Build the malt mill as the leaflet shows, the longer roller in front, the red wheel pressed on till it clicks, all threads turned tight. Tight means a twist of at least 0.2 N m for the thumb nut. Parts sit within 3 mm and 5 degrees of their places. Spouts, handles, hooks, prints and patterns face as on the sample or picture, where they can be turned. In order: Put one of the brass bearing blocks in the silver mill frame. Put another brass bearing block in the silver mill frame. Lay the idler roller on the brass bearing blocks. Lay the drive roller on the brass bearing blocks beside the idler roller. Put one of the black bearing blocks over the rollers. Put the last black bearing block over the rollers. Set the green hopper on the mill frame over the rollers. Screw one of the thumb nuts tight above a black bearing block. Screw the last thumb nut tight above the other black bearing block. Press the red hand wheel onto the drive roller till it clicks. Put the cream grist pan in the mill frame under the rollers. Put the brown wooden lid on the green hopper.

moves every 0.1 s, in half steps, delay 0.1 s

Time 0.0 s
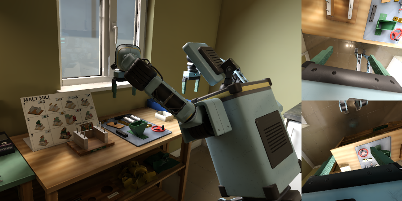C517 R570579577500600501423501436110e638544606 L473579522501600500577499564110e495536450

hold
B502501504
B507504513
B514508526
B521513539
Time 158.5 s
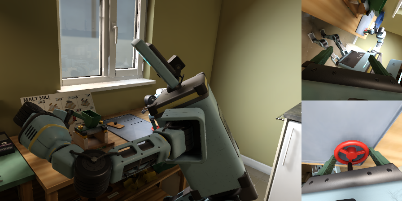C517 R527655599532594489532501595098e580588632 L435601455553555564526417550110e467591377

L482520548490510514500e474468540
L482518542490510514500e476466540
L482516538490508514500e480458536
L480516532488506516500e484460534
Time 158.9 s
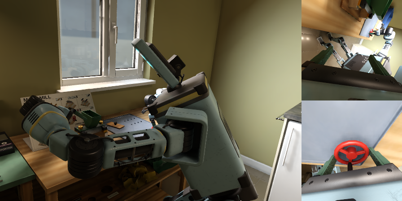C517 R527655599532594489532501595098e580588632 L431605466552565556538424553110e461584386

L480512526488506516500e486460534
L480512522488506516500e488462530
L480514516488506516500e494466528
L480508512490506514500e496464526
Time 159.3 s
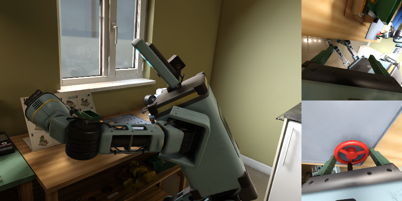C517 R527655599532594489532501595098e580588632 L427609472547575547549434557110e457575394

L480506508490504514500e496468524
L480502506490504514500e498470522
L482504502490504512500e502470518
L484502500490502512500e500472518
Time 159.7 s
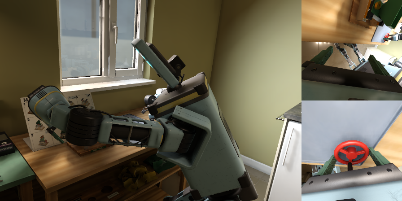C517 R527655599532594489532501595098e580588632 L422610474540583539558445560110e456568399

L484500500492502510500e502474516
L486498498494502508500e502480512
L488498498494502508500e502484510
L490500498494502508500e500488510
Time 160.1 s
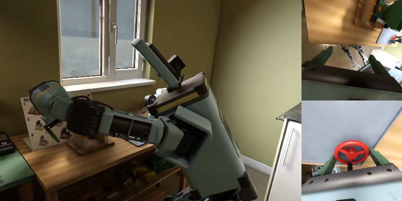C517 R528655599532594489532501595098e580588632 L419610474534588533563453562110e457563403

L492500500e502488508
L496500500498500502500e500496504
L498498500e502498500
hold
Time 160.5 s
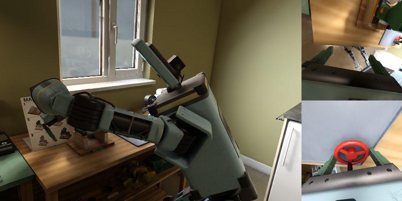C517 R528655599532594489532501595098e580588632 L417610473531590530565457563110e457560405

hold
hold
R496480502502498502500 L498492518500500500460
R492460504504494506500 L494488538500500500460
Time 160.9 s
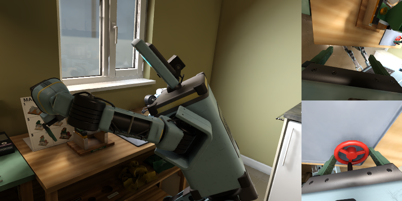C517 R528655599532594489532501595098e580588632 L417610473531591529565458563110e457560405

R478454512508486514500 L487506566500500500460
R464456520510480520500 L483530588500500500460
R450464525510476524500 L481546596500500500460e481524594
R442470527510476524500 L483552594500500500460
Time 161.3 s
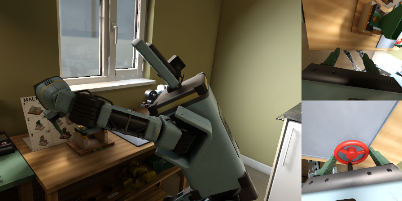C517 R523646601523597497522498597098e581587632 L414612487531591529565458563063e453562417

R436474525510476526500 L483558588500500502460
R432476521510476526500 L483566584500500502466
R430480517508476526500 L485574572
R430482511508476526500 L489578558
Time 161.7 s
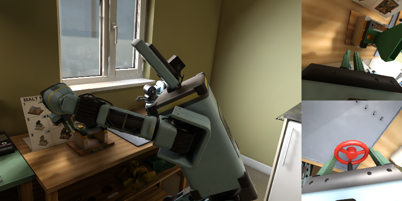C517 R509640607504600507505493600098e578586633 L411624507531591529566458563005e451571439

R430484505506478528500 L494570534
R430486501504478528500 L498552512
R430486493504476528500 L498528500
R430486487504476528500 Le500498502
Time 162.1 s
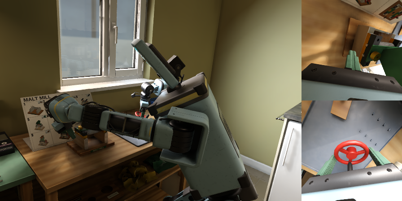C517 R493636608482598510489488599098e574585633 L409639515531591529566458563000e452582451

R434488483502476528500
R436490477502476526500
R438490471500478526500
R440490465500478528500
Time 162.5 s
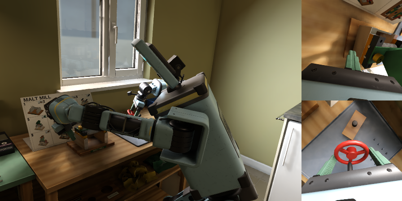C517 R478634605461592506474482595098e570585634 L409640515530591529566458563000e453582451

R446492459498476528500e484496502
R450492453496476528500e484496502
R453492450496476528500e484498502
R459494446496476526500
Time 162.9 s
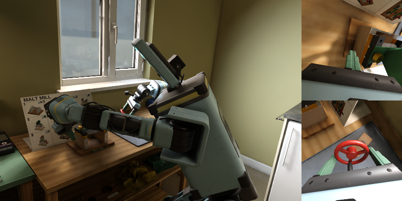C517 R466632596442582497461476589098e565585634 L409640515530591529566458563000e453582451

R463494442494476526500
R467496438492476526500
R473496434492476526500
R479496434492476526500
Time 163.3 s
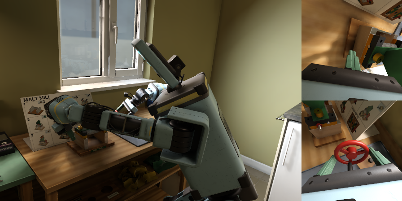C517 R457631583429568481451471582098e561586634 L409640515530591529566458563000e453582451

R483498434490476526500
R487500434490478526500
R491500436488478526500
R495500438488476524500
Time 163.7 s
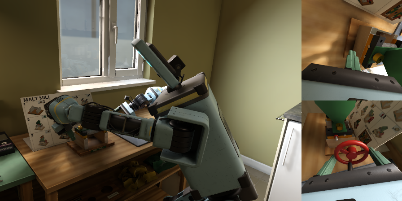C517 R453631568422552464443466575098e556589634 L409640515530591529566458563000e453582451

R499504450488478522500
R502508466490480518500
R502518482492488512500
R502522492496494506500
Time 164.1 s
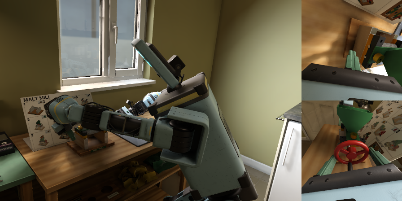C517 R452632557423535447437462567098e553595633 L409640515530591529566458563000e453582451

R500516498
hold
hold
hold
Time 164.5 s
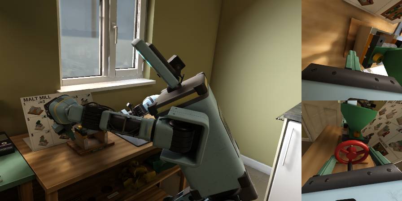C517 R452635556423532444436462566098e553598633 L409640515530591529566458563000e453582451

hold
R494498496 L514504512
R486498490e488516496 L526506524500498498500
R484498488e484520494 L524504524
R486500488 L518502518
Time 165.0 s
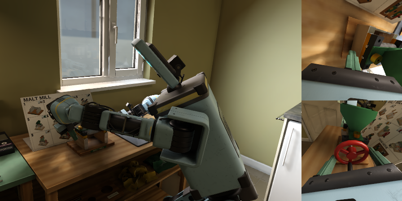C517 R450634555423532444436462566098e552600632 L412641517531591529565458563000e452581450

R486500488 L510502508
R488500488
R494498494
R498498498
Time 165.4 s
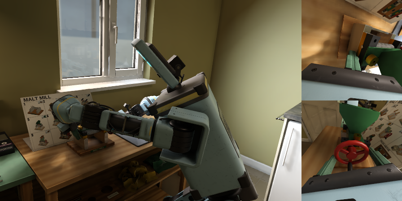C517 R447635552423532444436462566098e548602631 L414641520531591529565458563000e452581450

hold
hold
R496500496
R490500490 L502500502
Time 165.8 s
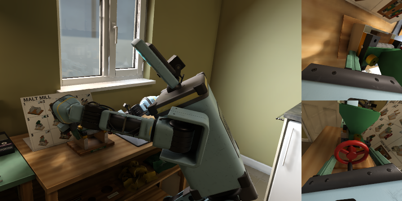C517 R447634552423532444436462566098e548602631 L414641520531591529565458563000e452581450

R486498488e488520494
R486498488e488522492 L504500504
R486498488e486518492 L506500506
R482498484 L508500508
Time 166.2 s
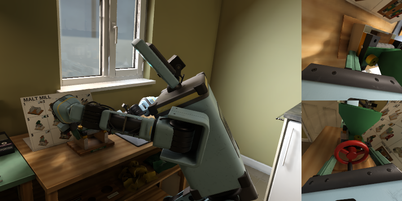C517 R445635551424533444436462566098e546605630 L414641520530591529565458564000e452581450

R478498480 L510500510
R476498478
R478498480 L512502512
hold
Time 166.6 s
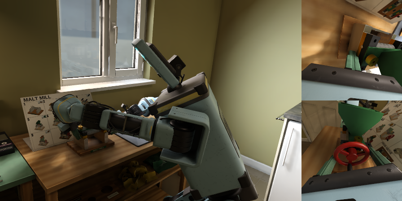C517 R444635550423533445436461566099e544606629 L414641520529591528565459564000e452581450

hold
hold
R492498490 L508502508
R496498496 L506502506
R498498498
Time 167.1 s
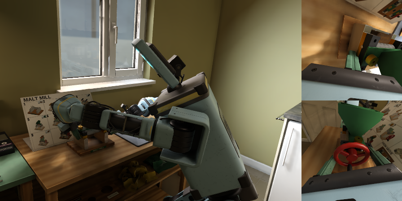C517 R444635549423533445436462566098e544606629 L414641520530591528565459564000e452581450

R500498500 L504502504
R502498502
R506498504 L502500502
R506498506
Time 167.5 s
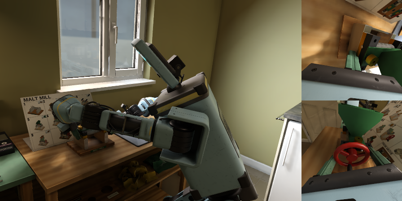C517 R444635549424532444436462566098e545606629 L414641520530591529565458563000e452581450

R506498506 L502500500
hold
R502498502500500502500
hold
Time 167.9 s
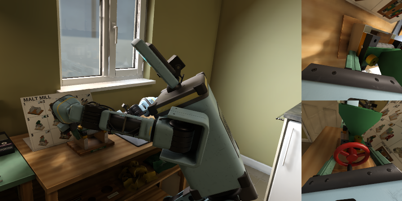C517 R445635550424532444436462566098e546606630 L414641520531591529565458563000e452581450

hold
R494498496
R490498492
R494498494
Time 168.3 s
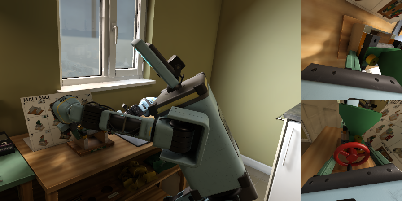C517 R445635550423532444436461566098e546606630 L414641520530591529565458563000e452581450

R498498498500500500512
R500498500
R504498502
R514502512
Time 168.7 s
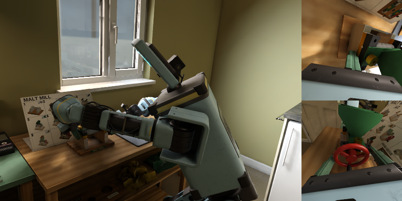C517 R444634549423532444436461566110e544606629 L414641520530591529565458563000e452581450

R522502520
R524502522
R522502520498500500460
R514504514498500500460
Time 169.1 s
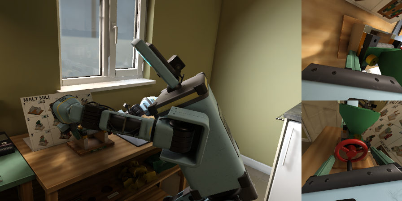C517 R448634553423532444436461566110e549604631 L414641520530591529565458563000e452581450

R506506508500500500460
R502508506500500500460
R500508506500500500460
R500504504500500500460e504510498
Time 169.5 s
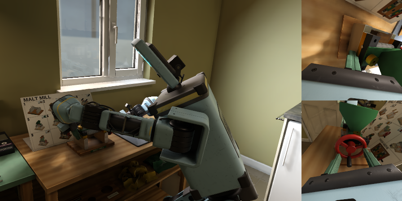C517 R450636555423531444436462566061e552603631 L414641520531591529565458563000e452581450

R500500502500500500460e502508498
R502500500500500500467e502502500
hold
R500500500
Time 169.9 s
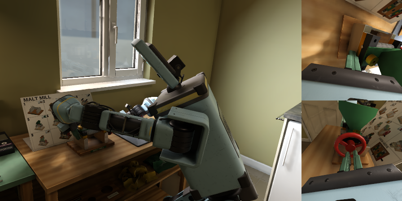C517 R450636556423531444436462566004e553604631 L414641520531591529565458563000e452581450

hold
hold
R494500494
R490500490
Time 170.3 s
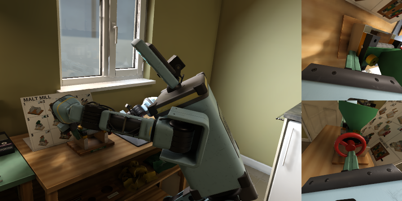C517 R450636556423531444436462566000e553605631 L414641520530591529565458563000e452581450

R488500488
R490500490
R492500492 L502500502
R492498490 L504500504
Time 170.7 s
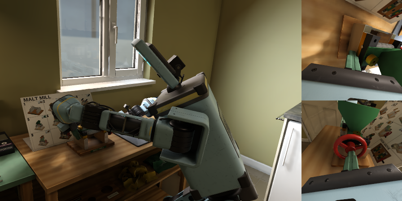C517 R448636554423532444436462567000e550606631 L414641520530591529565458563000e452581450

R492498490
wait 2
R486498484 L506500506
R482498478 L508500508
R480496474 L510502510
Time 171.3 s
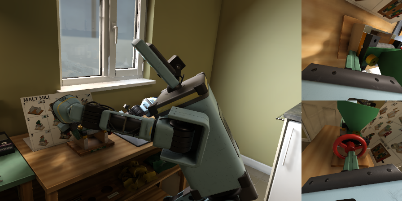C517 R447637554423532445436462567000e550607630 L414641520530591529565459564000e452581450

R478496470
R476496470
hold
hold
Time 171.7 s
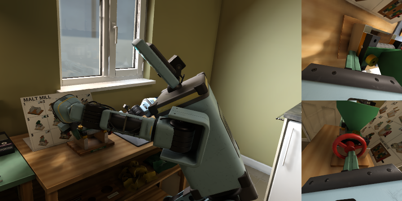C517 R447637554423533445436462567000e549607630 L414641520529591528565460564000e452581450

hold
R484496476 L508502510
R490496482 L508502508
R496498488 L506502506
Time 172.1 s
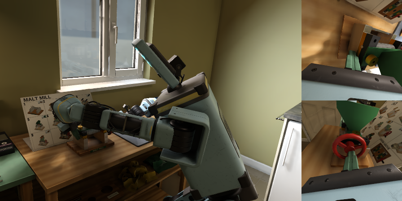C517 R447636554423532445436462567000e549607630 L414641519529591528565459564000e452581450

R500498494 L504502502
R506498502 L498502498
R514498512 L492502492
R524500522 L484500484
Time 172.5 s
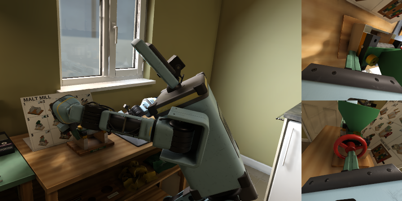C517 R447636553423531444436462566000e550607630 L414641519531591529565458563000e452582450

R528500526 L480498480
R524500522 L480498480
R518500516 L482500484
hold
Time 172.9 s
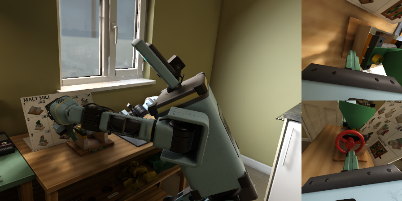C517 R453636559423531444436462566000e557602632 L410641515531590529565457563000e452583450

R502500502 L498500498
hold
hold
R500496500494500494540
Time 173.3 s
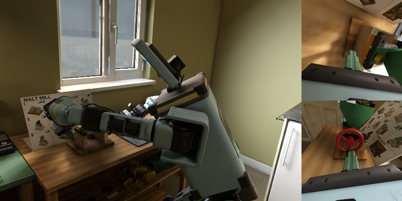C517 R454636560423531444436462566000e558601633 L409641514531590529565457563000e452583451

R502494500488500488540
R502492500488500488540
R500494500490500490540
R500494500492500492540
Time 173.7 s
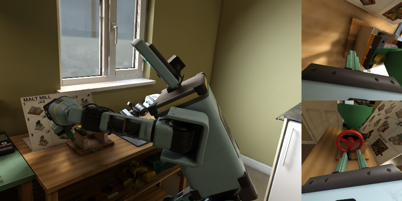C517 R454635559426533441433472569036e557597633 L409641514531591529565457563000e452583451

R502494494492500492540
R502496494490500492540e484462502 Le500500498
R500494504492502492538e480446500 Le500500498
R498490508490504490500e480440498 Le500500498
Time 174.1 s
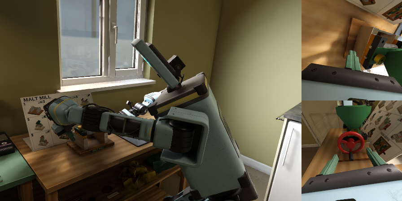C517 R455634559428533439432481570094e554591634 L409641514531591529565457563000e452583451

R502492504488502488500e478440496 Le500500502
R502494500488500488500e476446492
R500494498488498488500e480456494
R490494490490500488500
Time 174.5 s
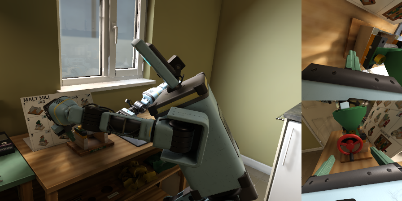C517 R455632559430534437431493572110e550578633 L409641514531590529565457563000e452583451

R484496484492500492500
R490500488e486506498
Re502510502
R500500500 L500500500
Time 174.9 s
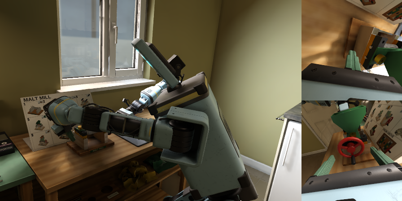C517 R452631557432534435431500572110e545576632 L409641514531590529565457563000e453583451

hold
hold
hold
hold
R492504492 L508500508
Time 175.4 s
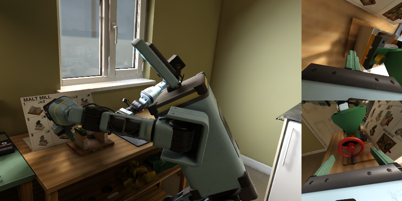C517 R452631557432534435431500572110e546577632 L409641514531591529565457563000e453583451

R484508484 L514500514
R482512482 L516500514
R482510480 L516500514
R482510480 L516500516
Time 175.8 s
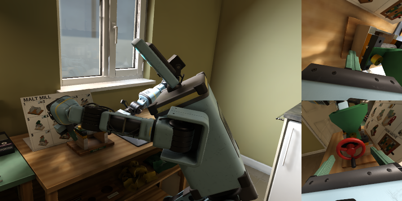C517 R449633554432534435431500572110e543581632 L412641517531591529565458563000e452583450

R482510482 L516498516
R482510482 L510498510
R484508484 Le500492502
R492504490
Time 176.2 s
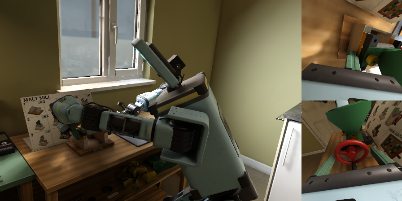C517 R445635549432534435431500572110e540590631 L414641519531591529565458563000e452582450

hold
hold
R500500502500502500460
R500500500500502500460
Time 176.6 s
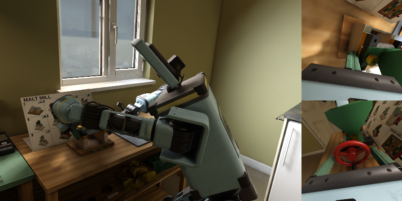C517 R445635549432534435431500572109e540594630 L414641519530591529565458563000e452581450

R500500500500500500460
R500500500500500500490
R500500500500500500490
R500500500500500500490
